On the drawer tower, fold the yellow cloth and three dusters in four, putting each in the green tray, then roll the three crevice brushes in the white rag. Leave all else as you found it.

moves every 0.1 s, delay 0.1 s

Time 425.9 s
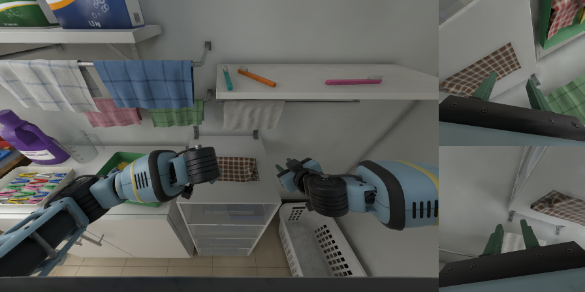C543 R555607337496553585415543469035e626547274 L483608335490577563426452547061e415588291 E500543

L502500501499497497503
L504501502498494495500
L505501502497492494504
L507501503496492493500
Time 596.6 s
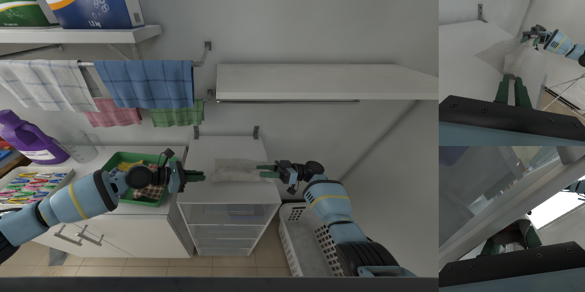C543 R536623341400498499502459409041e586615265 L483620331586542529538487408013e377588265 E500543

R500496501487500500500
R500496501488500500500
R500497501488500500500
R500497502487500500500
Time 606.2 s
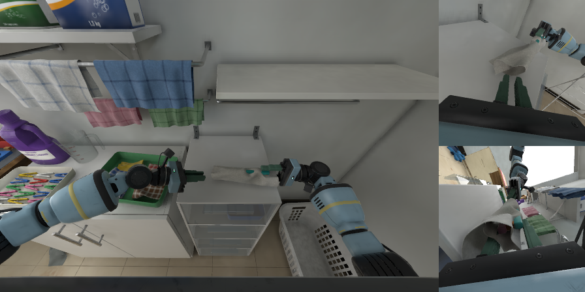C543 R536618335400499499501400504041e594616259 L483620330586542529538487408013e377588265 E500543

R500500497513500500500
R500499497513500500500
R500500497513500501500
R500500497513500501500
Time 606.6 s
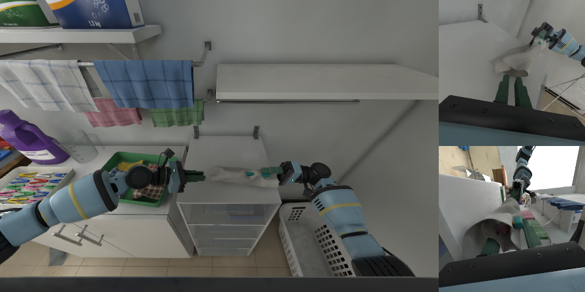C543 R536618334400499499501401485041e593617258 L483620330586542529538487408013e377588265 E500543

R500500497512500500500
R500499496512500500500
R500500496512500500500
R500501497513500501500
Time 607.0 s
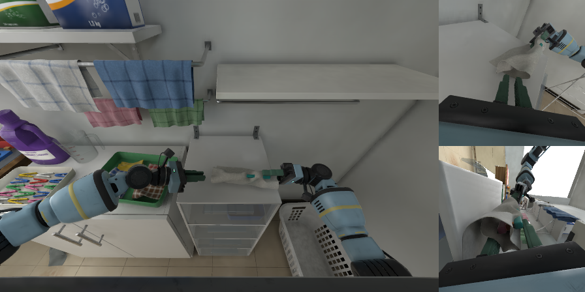C543 R536619332400499499502406467041e593618256 L483620330586542529538487408013e377588265 E500543

R500501497513500501500
R500501497513500500500
R500501497513500500500
R500501497513500500500
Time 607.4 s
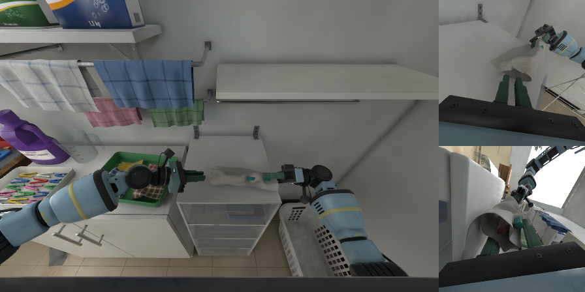C543 R536619331400498498502414449041e592619255 L483620330586542529538487408013e377588265 E500543

R500502497512501501500
R500502497513501501500
R499502497513500500500
R499502497513500500500
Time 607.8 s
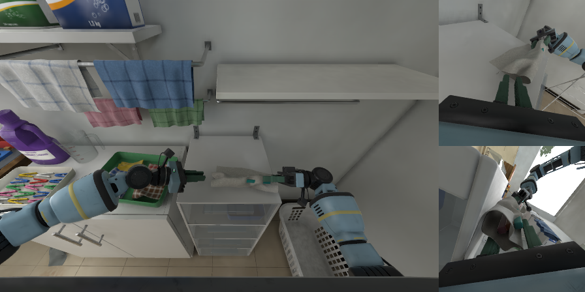C543 R536620330400498499502426433041e591620254 L483620330586542529538487408013e377588265 E500543

R500503497512500500500
R500503497512500501500
R500503497513500501500e501501497
R500503497513501500500
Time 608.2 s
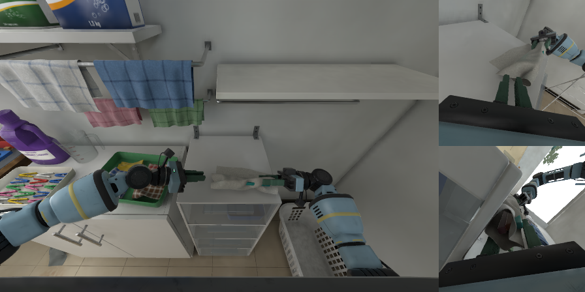C543 R536621328400497498503439420041e589621253 L483620330586542529538487408013e377588265 E500543

R501503498513501500500
R500503498513500500500
R500504498512500500500
R500504498512500500500
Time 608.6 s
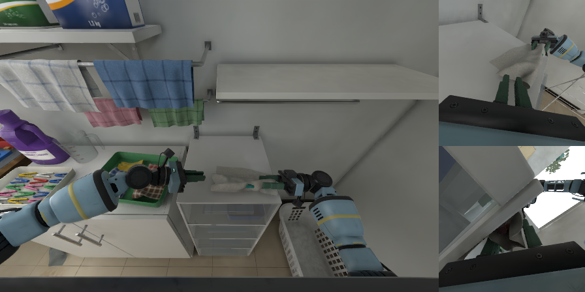C543 R536622327400498499502456410041e589621251 L483620330586542529538487408013e377587265 E500543

R500504498513500501500
R500504498513501501500
R500504498513501500500
R500504498513500500500
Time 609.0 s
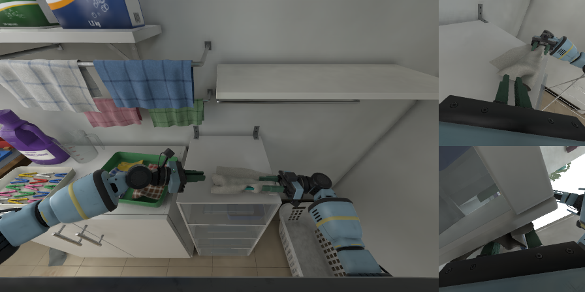C543 R536624326400497499502474404041e588622251 L483620330586542529538487408013e377587265 E500543

R500504499513500500500
R500505499512501501500
R500504499510501500500
R500503499508500500500
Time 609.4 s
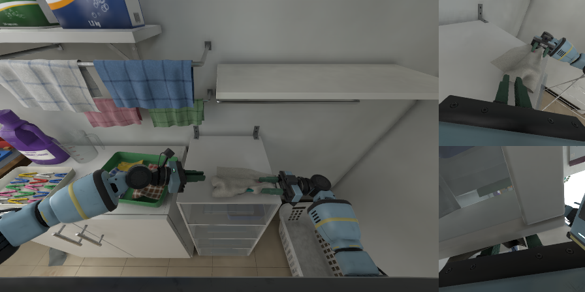C543 R536626326400496499501492400041e587623250 L483620330586542529538487408013e377587265 E500543

R500502499507500500500
R500502500
hold
hold
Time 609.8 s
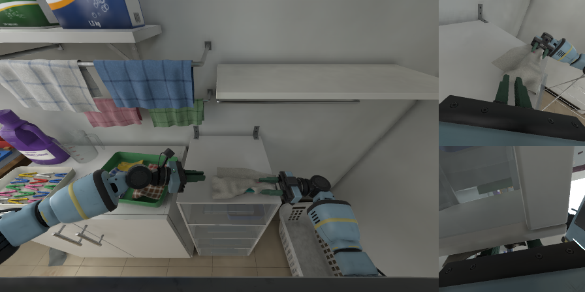C543 R536627326400496499501500400041e586623250 L483620330586542529538487408013e377588265 E500543

hold
hold
R500500500
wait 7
R500500500500500500510
hold
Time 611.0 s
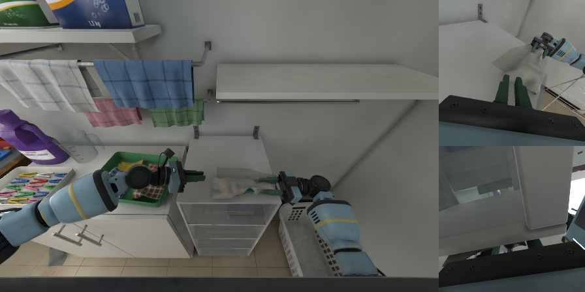C543 R536627326400497499501500400041e586623250 L483620330586542529538487408013e377587265 E500543

hold
R500500500500500500497
hold
hold
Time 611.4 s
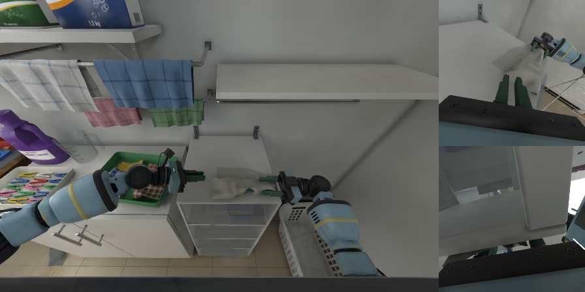C543 R536627326400497499501500400048e586623250 L483620330586542529538487408013e377587265 E500543

R500500500500500500504
hold
hold
hold
R500499500500500500504
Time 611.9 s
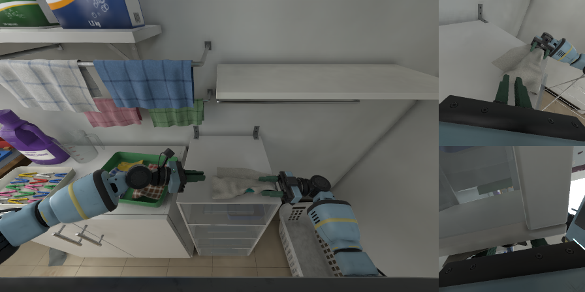C543 R536627326400497499501500400052e586623250 L483620330586542529538487408013e377587265 E500543

R500497500
R500494500
R500491500
R500488500
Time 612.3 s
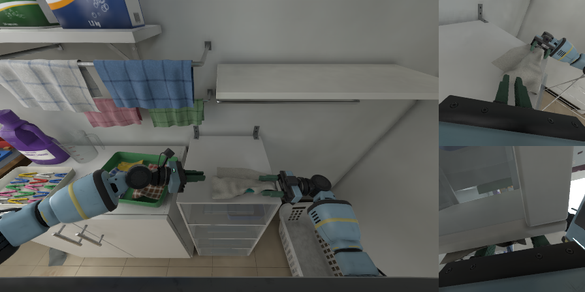C543 R536625326400497499501500400056e586623250 L483620330586542529538487408013e377587265 E500543

R500487500
R500487500
R500490500
hold
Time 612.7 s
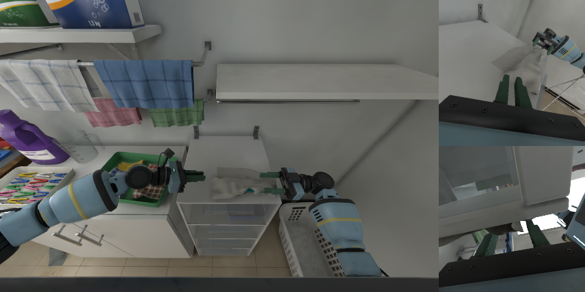C543 R536620326400497499501500400056e587623249 L483620330586542529538487408013e377587265 E500543

hold
hold
R502500500 L500500501500501502503
R505500500 L501500502500502504506
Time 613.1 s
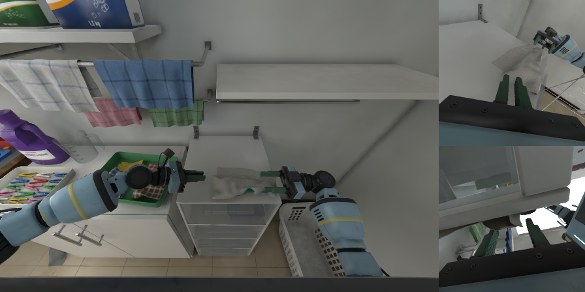C543 R536619326400497499501500400056e587623249 L483620330586542529538487408013e377587265 E500543

R507500499500500499500 L502500502500504507500
R508501499 L503500503499505509504
R509502499501500499500 L504500503499506510500
R508502499 L505500503499506510504
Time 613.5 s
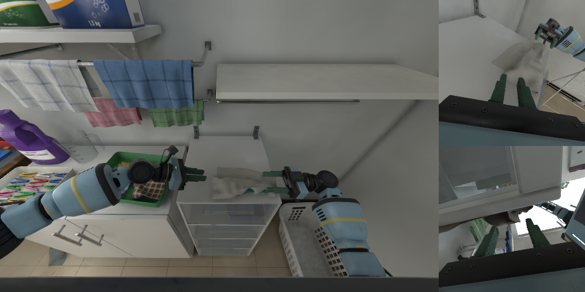C543 R539619325400498499501500400056e589622249 L483620331583550525534490406023e378585269 E500543

R507502498500499499500 L505500503499506511500
R507503498 L506500503499507511500
R506503499500500499500 L507501503500507511500
R505504500 L508503502500507511500
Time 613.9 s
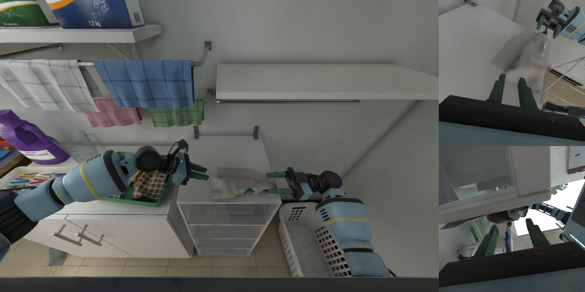C543 R542620325400499498502500400056e591622249 L485620333576563516526494404027e383581276 E500543

R504506499 L508505502500506511500
R503507499 L509508502501506511500
R502508499 L509511502501506511500
R502509499 L510511501501506509500
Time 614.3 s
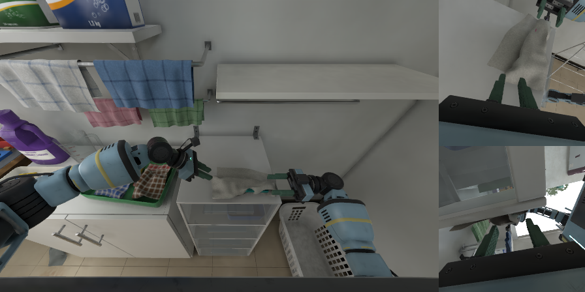C543 R544622325400499499501500400056e591622249 L489623334566574510517498402027e390578283 E500543

R501508499 L508509501500504507500
R500505500 L506507501500503506500
R500503500
L501501500
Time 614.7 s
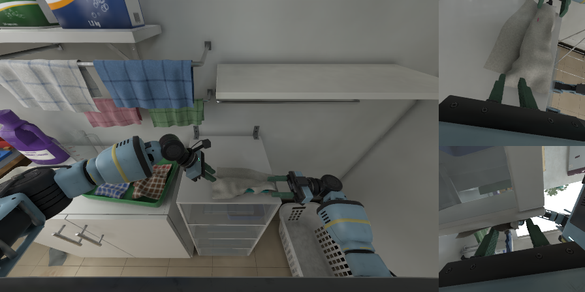C543 R544625324400499498502500400056e591622249 L492627334558581506511500401027e397577288 E500543

hold
hold
L500502499
L501504499
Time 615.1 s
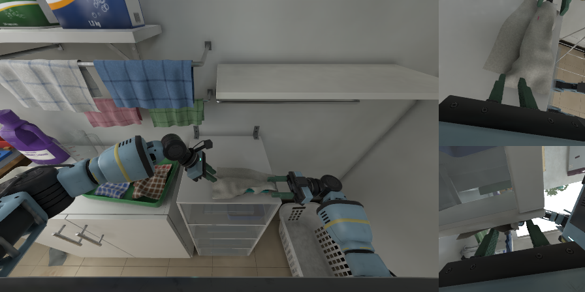C543 R544626324400499498502500400056e591622249 L493627334557582506510500401027e397577288 E500543

L501504499
L501504499
L500504499
L500504499
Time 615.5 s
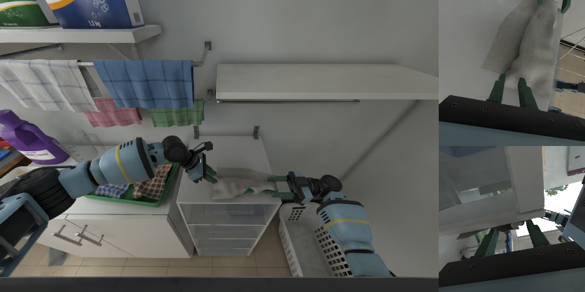C543 R544626324400499498502500400056e591622249 L493629334557582506510500401027e397578288 E500543

hold
hold
hold
L501501500
L501502500
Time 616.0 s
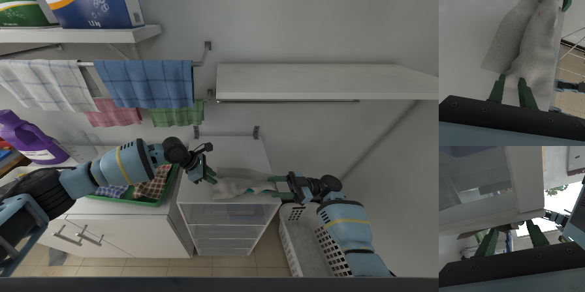C543 R544626324400499498502500400056e591622249 L493629334557582506510500401027e397579288 E500543

L500503500
L500503500
L500503500
L500503500
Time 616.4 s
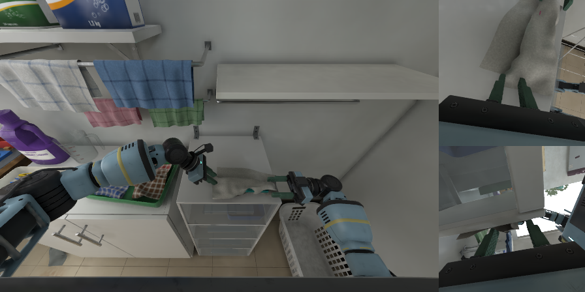C543 R544626324400499499501500400056e591622249 L493630334557582506510500401027e398579288 E500543

hold
hold
L500503500500500501495
hold
hold
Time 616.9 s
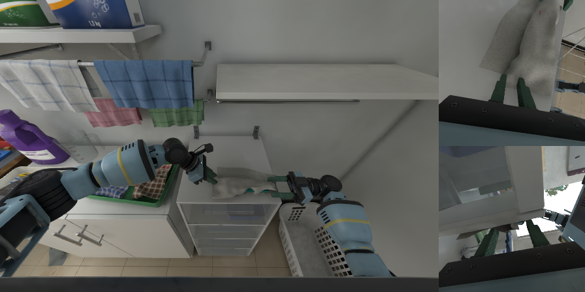C543 R544626324400499499501500400056e591622249 L493631334557582506510500401022e398579288 E500543

hold
L499502500500500500494
hold
hold
L500503500
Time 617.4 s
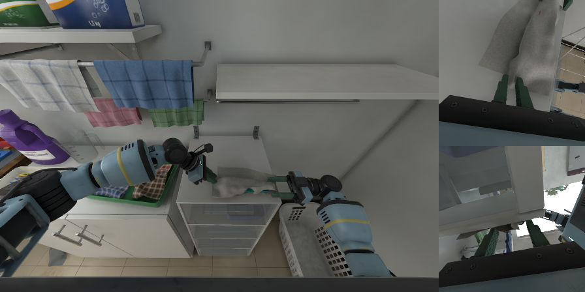C543 R544626324400499498502500400056e591622249 L493630334557582506510500401016e398579288 E500543

L500503500500500501495
hold
hold
L499502500500500500500
L499503500500500500495
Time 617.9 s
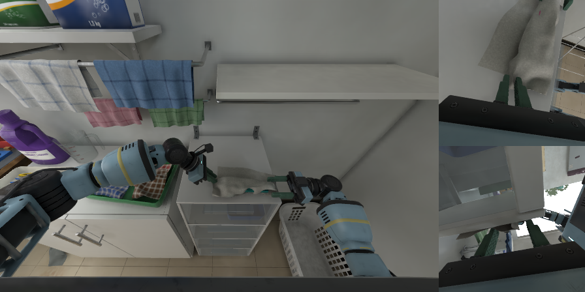C543 R544626324400499498502500400056e591622249 L493631334557582506510500400012e398579288 E500543

L500503500
hold
hold
L500502500500500501497
hold
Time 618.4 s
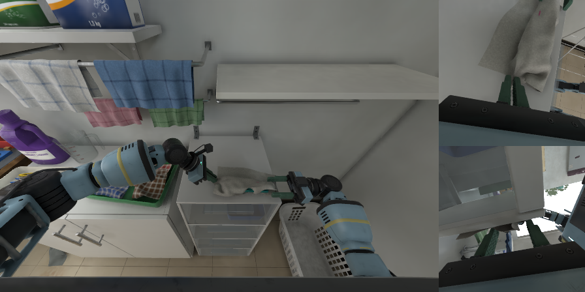C543 R544626324400499499501500400056e591622249 L493631334557582506510500400006e398580288 E500543

L500503500
hold
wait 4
R500500500500500500490
hold
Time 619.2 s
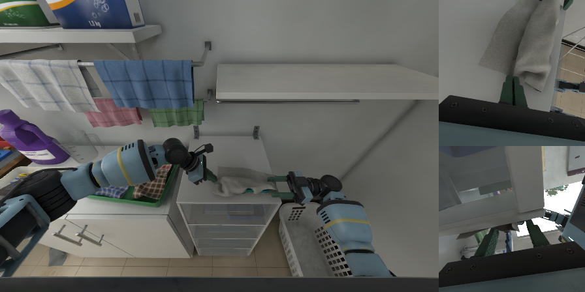C543 R544626324400499498501500400056e591622249 L493631334557582506510500400002e398579288 E500543

hold
hold
R500500501500500500490
hold
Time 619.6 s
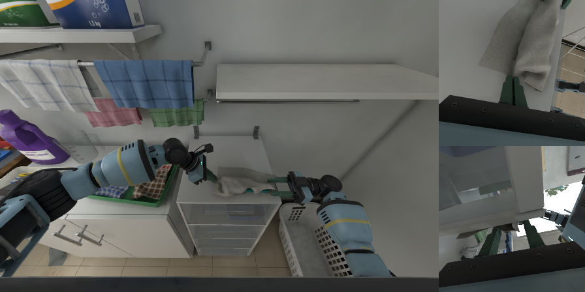C543 R544626324400499499501500400039e591622249 L493631334557582506510500400002e398579288 E500543

hold
hold
R500500500500500500490
hold
hold
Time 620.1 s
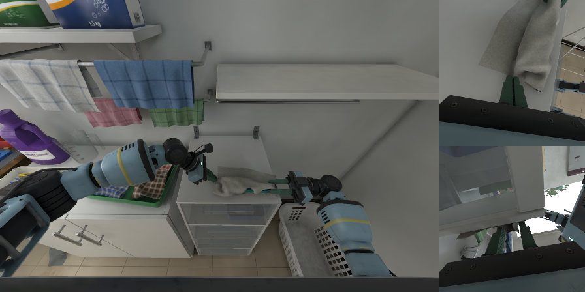C543 R544626324400499498502500400026e591622249 L493631334557582506510500400002e398579288 E500543

hold
R500501500500500500490
hold
hold
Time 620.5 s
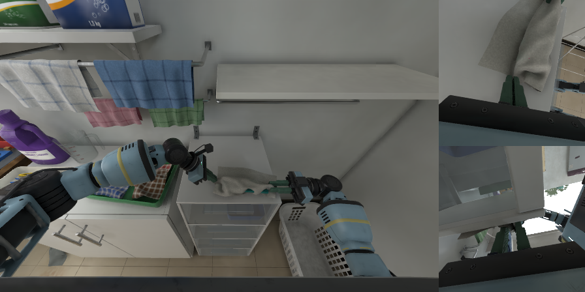C543 R544626324400499499501501400016e591622249 L493631334557582506510500400002e398579288 E500543

hold
R500500501500500500492
hold
hold
hold
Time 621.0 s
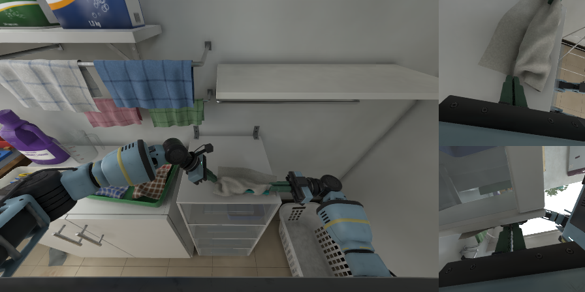C543 R544626324400499499501501400006e591622249 L493631334557582506510500400002e398579288 E500543

R500500500500500500495
hold
hold
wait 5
R500498501 L500500500
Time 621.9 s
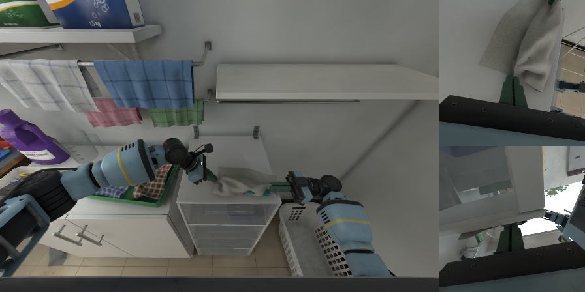C543 R544626324400499499501501400002e591622249 L493631334557582506510500400002e398579288 E500543

R500497501499500499500 L500497500
R501495502 L500493500
R501493501 L500490500
R500491500 L500488499
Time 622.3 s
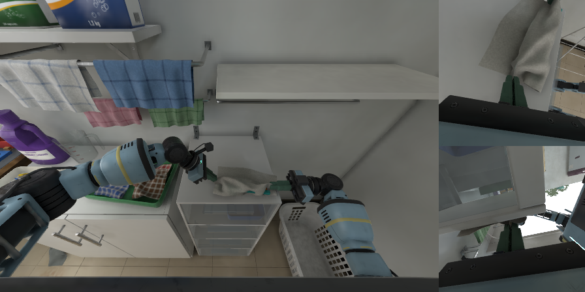C543 R544624325400500499501500400002e591622249 L493629334557582506510500400002e398579288 E500543

R500491500 L499488499
R500492500 L499488499
R500492500 L499489498
R500494500 L499491498
